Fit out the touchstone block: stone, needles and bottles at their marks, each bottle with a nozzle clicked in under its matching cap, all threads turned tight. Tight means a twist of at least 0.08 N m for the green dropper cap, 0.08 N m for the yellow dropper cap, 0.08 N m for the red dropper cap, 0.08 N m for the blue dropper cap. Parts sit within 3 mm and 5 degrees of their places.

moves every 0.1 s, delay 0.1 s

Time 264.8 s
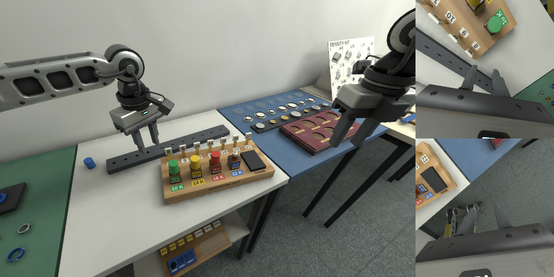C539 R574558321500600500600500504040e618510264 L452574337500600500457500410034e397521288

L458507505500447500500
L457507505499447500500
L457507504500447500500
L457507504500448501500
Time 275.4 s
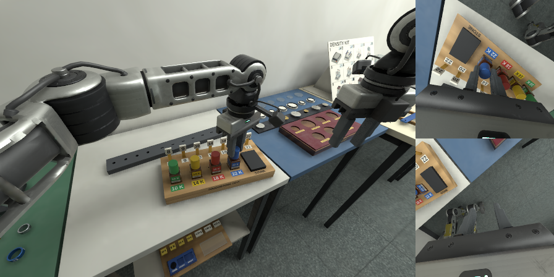C539 R574558321500600500600500504040e618510264 L517578336500600500413500452024e453524302

L500502500500555500500
L500502499500554500500
L500502499500554500500
L500502500500555500500
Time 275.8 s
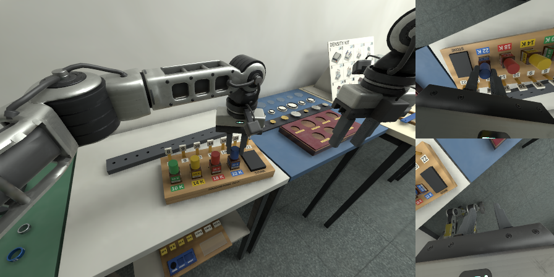C539 R574558321500600500600500504040e618510264 L517578336500600501405500531024e453525302

L500502500500551501500
L500502500500532501500
L499502500500512500500
hold
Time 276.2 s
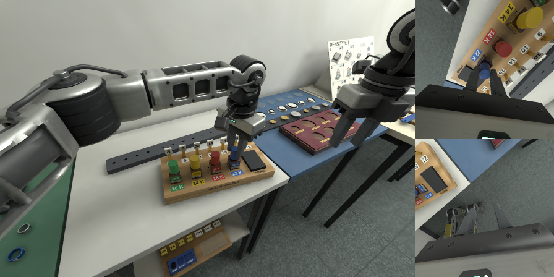C539 R574558321500600500600500504040e618510264 L517579336500600500438500578024e453525302

hold
L500502500500500501510
L500502500500500501507
L500501500500496500500
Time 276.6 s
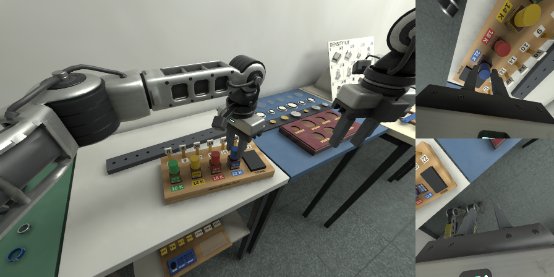C539 R574558321500600500600500504040e618510264 L517579336500600500439500579034e453525302

L500500500500477500500
L500500500500457500500
L500500500500448500500
L500499500500446499500
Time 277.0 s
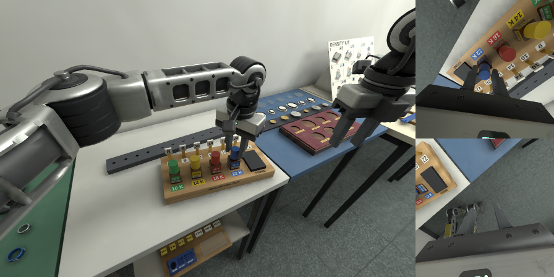C539 R574558321500600500600500504040e618510264 L517579336500600500411500545031e453525302

L500499500500445499500
L500500500500445500500
L500500500500446500500
L500499500500446500500
